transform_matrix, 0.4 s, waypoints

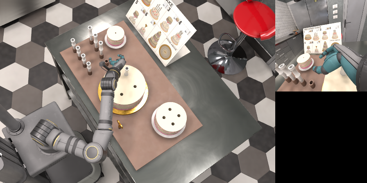R 534 163 204, 10 82 -57, 99 -12 0, 21, tips 13 16 104, 13 63 106, 6 37 62. Base. Camera 129 -463 1570, 27 28 -92, 83 -54 8
matrix: 0.066 0.992 0.104 0.534 0.561 -0.124 0.818 0.163 0.825 0.004 -0.565 0.204; gripper: 0.021; thumb: 0.013 0.016 0.104; index: 0.013 0.063 0.106; middle: 0.006 0.037 0.062
base: 0.000 0.000 0.000

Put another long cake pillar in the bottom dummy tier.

matrix: 0.070 0.991 0.111 0.524 0.561 -0.131 0.817 0.263 0.825 0.005 -0.565 0.160; index: 0.013 0.063 0.105
base: 0.000 0.000 -0.001
